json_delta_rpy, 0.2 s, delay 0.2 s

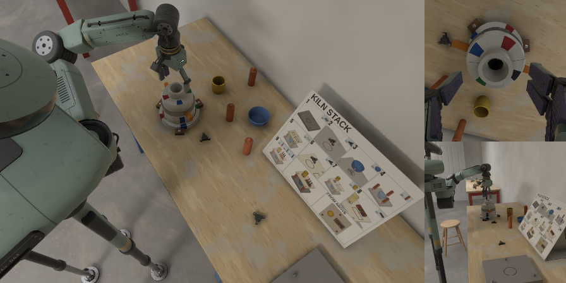R 599 40 1014, 0 -1 -100, -2 100 -1, 93. Base. Camera 121 -485 1788, 41 30 -86, 62 -79 1

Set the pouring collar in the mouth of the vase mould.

{"arm": {"position": {"x": 0.0, "y": -0.2, "z": 17.9}, "grip": 0.83}}
